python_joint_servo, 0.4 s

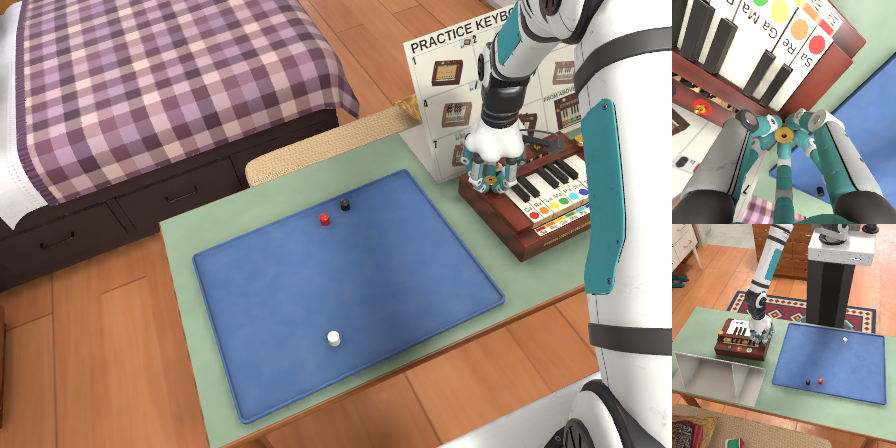R joints 24 50 89 0 41 -98, 603 -237 97, 0 0 -100, 26 97 0, 20, tips 0 -18 147, 17 -6 146, 11 14 146, -10 14 147, -17 -6 146. Torso joints 765. Base. Camera 46 195 826, 63 -14 -77, -36 -92 -13
arm.servo_j([0.411, 0.880, 1.548, -0.005, 0.712, -1.716])
arm.gripper.move(0.020)
arm.move_thumb(0.000, -0.018, 0.147)
arm.move_index(0.017, -0.006, 0.146)
arm.move_middle(0.011, 0.014, 0.146)
arm.move_ring(-0.010, 0.014, 0.147)
arm.move_little(-0.017, -0.006, 0.146)
torso.move(0.765)
base.move(0.000, 0.000, 0.000)

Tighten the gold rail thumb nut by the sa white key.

arm.servo_j([0.412, 0.880, 1.549, -0.002, 0.707, -0.899])
arm.gripper.move(0.005)
arm.move_thumb(0.000, -0.008, 0.141)
arm.move_index(0.005, 0.000, 0.139)
arm.move_middle(0.002, 0.003, 0.139)
arm.move_ring(-0.002, 0.002, 0.139)
arm.move_little(-0.005, -0.001, 0.139)
